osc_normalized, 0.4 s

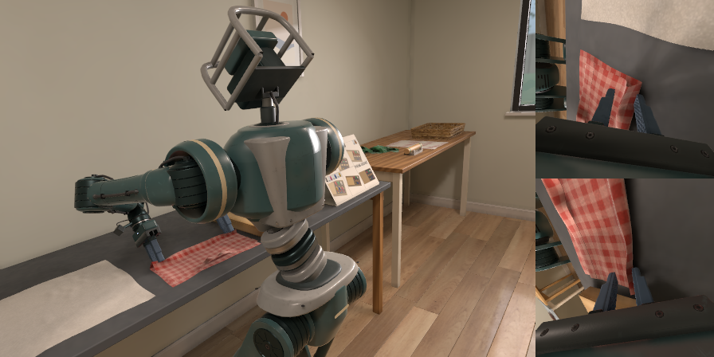R 423 -146 825, -57 0 -82, 82 0 -57, 24. L 430 150 825, -58 0 -82, 82 0 -58, 32. Base. Camera -569 630 1336, 68 -69 -25, -73 -68 -8

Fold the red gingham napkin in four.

[0.021, -0.001, -0.018, 0.000, 0.000, 0.000, 0.74, 0.021, 0.000, -0.013, 0.000, 0.000, 0.000, 0.73, 0.000, 0.000, 0.000]
